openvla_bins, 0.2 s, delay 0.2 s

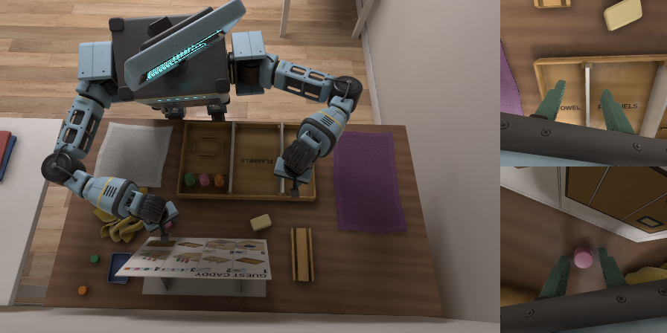R -301 207 1143, -2 39 92, -83 51 -23, 42. L 131 51 1061, -2 39 92, -96 -26 9, 52. Base. Camera 1157, 1 -39 -92

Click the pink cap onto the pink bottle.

128 128 128 128 128 128 97 128 128 128 128 128 128 120 128 128 128
